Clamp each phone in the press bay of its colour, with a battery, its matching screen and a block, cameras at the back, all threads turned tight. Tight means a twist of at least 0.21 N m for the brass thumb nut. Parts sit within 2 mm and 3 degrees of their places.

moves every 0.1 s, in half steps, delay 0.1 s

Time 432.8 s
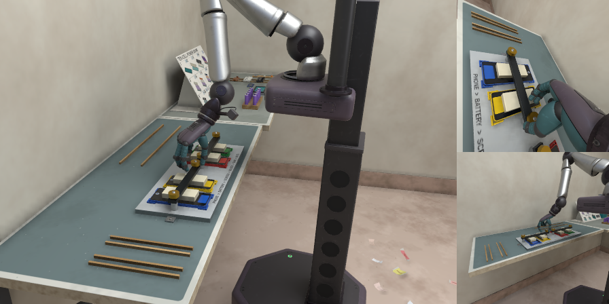C523 R473630522500600500416500446044t515516625i523574626m506575625r490540566l479539559e486498575

R422498518t499503500
R433498565
R482498591t497501500
R535498591
R575498548e509506555
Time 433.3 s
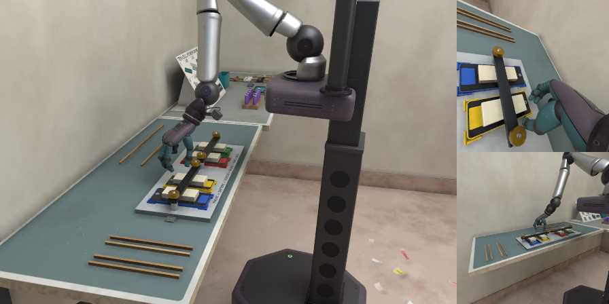C523 R461630526500600500416500446040t516519625i523574626m506575625r490540566l479539559e487498581

R586498501
R567498480
hold
hold
hold
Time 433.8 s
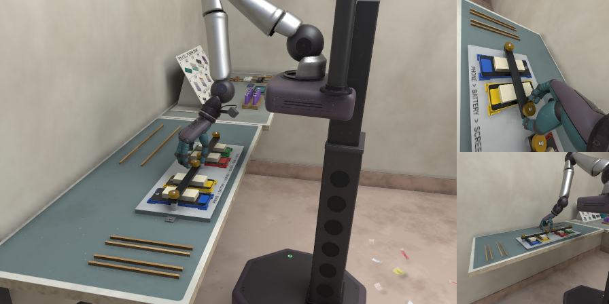C523 R474630530500600500416500446040t515519625i523574626m506575625r490540566l479539559e487499585

hold
hold
Rt500506500i500494500m500495500
hold
Rt500505500i500494500m500495500
Rt500505500i500494500m500495500
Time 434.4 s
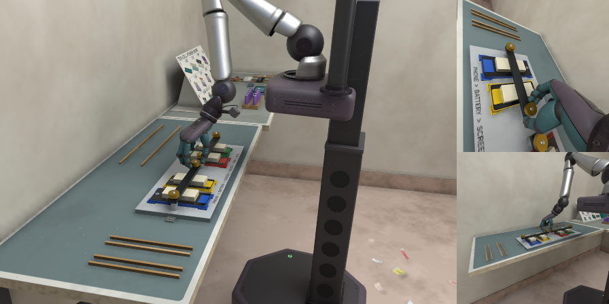C523 R474630530500600500416500446030t515524625i523569626m506570625r490540566l479539559e487499585

Rt500505500i500494500m500495500
Rt499500500i500494500m500495500
Ri500499499m500495500
R502500500t500508498i500495498m500498499
Rt502523494i499489497m500493497r500500498l500500498
Rt503529490i498486496m499490495r500500497
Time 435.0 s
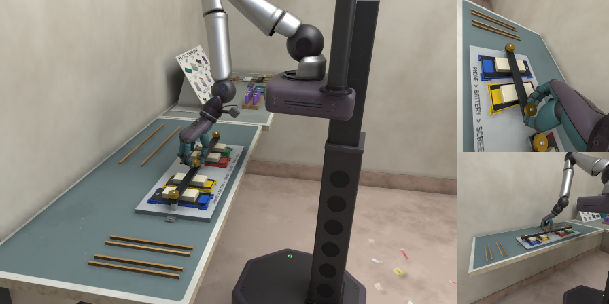C523 R474630530500600500416500446023t515526625i524563625m506564625r490540566l479539559e487499585

R502498502500502500500r500500497l501500497
R502498500500516500500i497486495m500489495r500500497
R500498500500532500500t502526491r500500497l501501497
R500498500500544502500r500500497
R500498500500550502500t503528490m499488495r500500497l500500498
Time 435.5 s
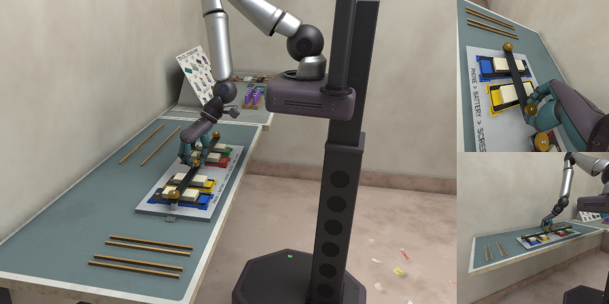C523 R474630530501600500411500454020t515528625i524562625m507564625r490540561l479540555e486499582

R500498502500554502500t504530489i498485495m499487495r500501497l500500498
R500498502500554500500t505533487i497484494m499485494l500500498
R500498502500554500500t506536484i497482493m499484492r500501498l500501498e490512461
R500498502500554500500r500501498
R500498502500554500500l500501499
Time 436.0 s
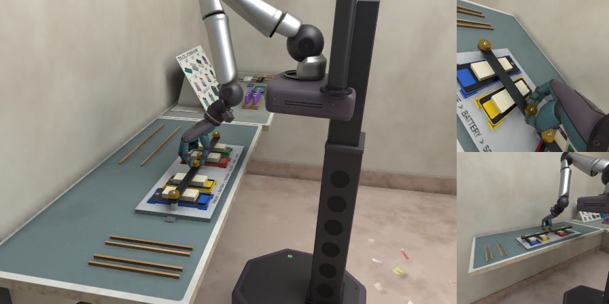C523 R474630530500600500401500488019t514528624i524561625m506564625r490541557l479540552e484501574

R500498502500556500500m500484493r499501499l500501499
R500498502502556500500
R500498502502554502500e490518469
R500498500502554502500
R500498502500554500500
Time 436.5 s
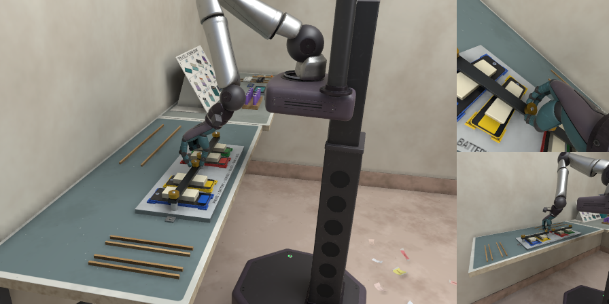C523 R474630530500600500403500525019t515528624i525561625m507564625r490542556l478542551e482504567

R500498502500554500500
R500498502500554500500
R500498502500554500500
R500498502500556500500
R500498502500556500500t507536484r500501499
